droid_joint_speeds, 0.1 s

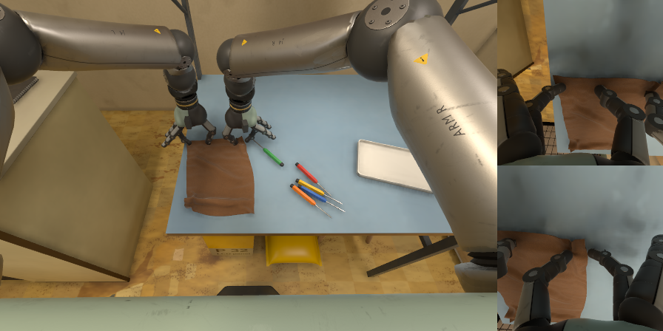R joints 104 -5 -128 66 -57 25 -120, 618 19 20, 4 1 -100, 26 -97 0, 23, tips 0 -21 145, 23 102 130, 0 20 147, -23 102 130. L joints 104 17 -127 74 -63 24 -121, 616 161 18, -5 -1 -100, 2 -100 1, 44, tips 0 32 145, 23 -101 131, 0 -30 146, -23 -102 129. Torso joints 681. Base. Camera 129 0 576, 57 -1 -82, -1 -100 0

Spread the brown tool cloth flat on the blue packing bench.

[-0.03, 0.00, -0.01, -0.02, 0.02, -0.01, -0.01, 0.82, 0.000, 0.000, 0.000, 0.000, 0.000, 0.000, 0.000, 0.000, 0.000, 0.000, 0.000, 0.000, -0.02, 0.01, -0.02, -0.02, 0.02, -0.01, -0.02, 0.64, 0.000, 0.000, 0.000, 0.000, -0.013, -0.016, 0.000, 0.000, 0.000, 0.000, 0.000, 0.000, 0.000, 0.000, 0.000, 0.00]
